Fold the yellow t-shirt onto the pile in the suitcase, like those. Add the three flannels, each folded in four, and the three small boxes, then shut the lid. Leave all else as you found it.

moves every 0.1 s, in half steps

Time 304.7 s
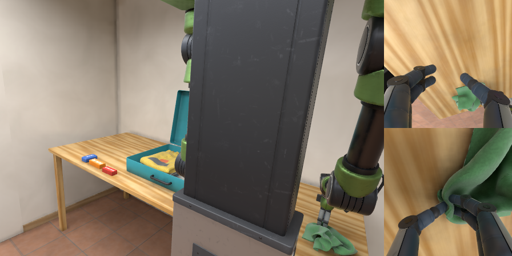C513 R658655469494600493435491424000t500493641i512510644m488511645e612570386 L591621485512599492589493544043t500531646i512471647m488471647e505573423

R496468498 L491494505
R496454500 L491492508
R493440500502500499500 L487490510
R490428499503502498500 L485488514
R486416496507504496500 L480486521497498499500
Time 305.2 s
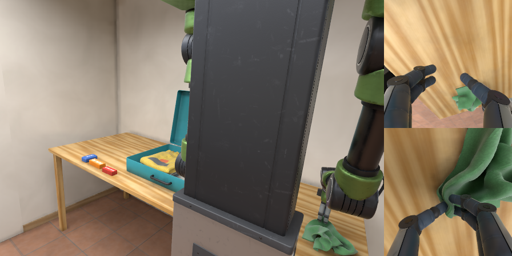C513 R657646468495600494435492424000t500493641i512510644m488511645e610571383 L589620487512599492589493544043t500531646i512471647m488471647e505573423

R483408494508506493500 L477484525496494498500
R480400493509508492500m500480490 L474480527495494496500
R479396492511508491500 L472478528495492496500
R479392492511510491500 L473478530497494495500
R476394491511510491500 L473478530495494496500
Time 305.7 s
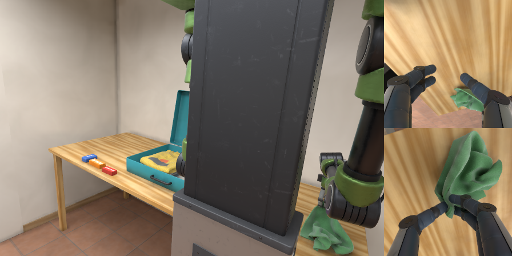C513 R654627468500600501431501427000t500493641i512510644m488511645e605572376 L585617492515598490587492548043t500531646i512471647m488471647e506573423

R474394492511510491500t500521488 L473478530496494498500
R471394494510508494500 L472478531496492498500
R468396498511508496500i500482492 L470480529495492496500
R463398501511508498500 L470480529495492496500
R458400504512510500500 L470482529494494494500
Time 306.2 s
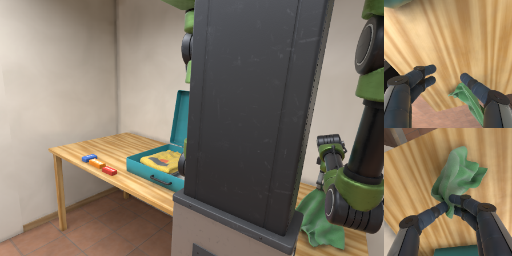C513 R648607467505600508427509432000t500494641i512510644m488511645e603573372 L579613499518598487585491552043t500531646i512471647m488471647e508573425

R456400507510510501500 L470482529495494496500
R454400508511510503500 L472484528494494494500
R452400509511510503500 L472484528494494494500
R451402508511510503500 L473484530494494494500
R449404509511508503500 L470482529495494496500
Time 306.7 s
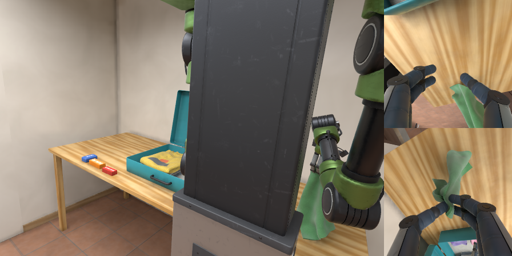C513 R639587469505599516423513438000t500494641i512510644m488511645e603573375 L574609504522596484582490556043t500531646i512471647m488471647e509573427

R450406510513510502500 L472482528495494496500
R447410512511510503500 L471484526495494496500
R444418514512514505500 L473484525495494496500
R438426517510518506500 L475486524495494496500
R437436518511520507500 L475486521
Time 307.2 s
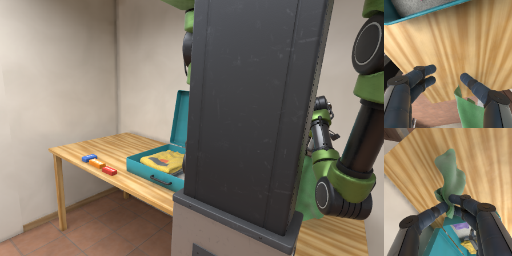C513 R629570473504597523418517446000t500494641i512509644m488511645e603572382 L569606510526595482579490560043t500531646i512471647m488471647e510573430

R437444518510520508500 L479488519496496498500
R443452517510518508500 L481488516498496497500
R450460513507514508500 L485490514498496497500
R466472509505510504500
L495496503
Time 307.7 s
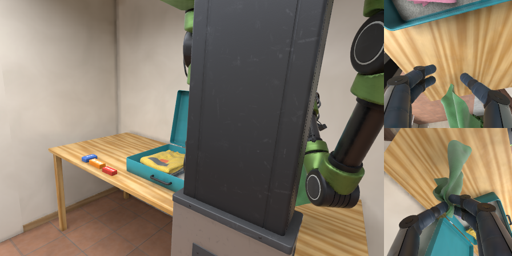C513 R618561476503596528411516456000t500494641i512509644m488511645e600570390 L565604514529594481578489562043t500531646i512471647m488471647e511573433

hold
L499498498
hold
hold
hold
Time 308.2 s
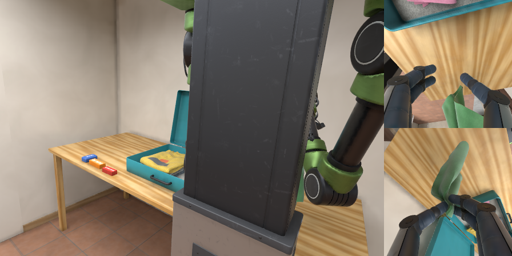C513 R617560477503596529411516457000t500494641i512509644m488511645e600569391 L565604514529594481577489562043t500531646i512471647m488471647e511573433

hold
hold
hold
hold
hold
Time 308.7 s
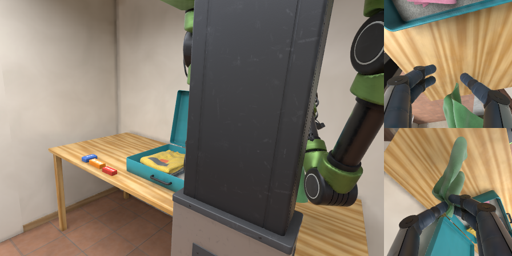C513 R617560477503596529411516457000t500494641i512509644m488511645e600569391 L565604514529594481577489562043t500531646i512471647m488471647e511573433

hold
hold
hold
hold
R491500517503504501500 L484494505501500502500
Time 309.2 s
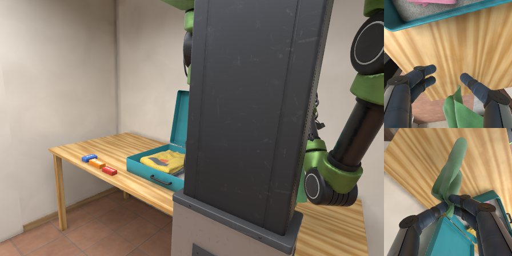C513 R617560477503596529411516457000t500494641i512509644m488511645e600569391 L565604514529594481577489562043t500531646i512471647m488471647e511573433

R483502535504510502500 L465490511500498504500
R474502559507516505500 L445486521501496506500
R468502572508522507500 L432484526502496508500
R463504584511524507500 L422482529505496509500
R459504589511526507500 L419480531505494509500
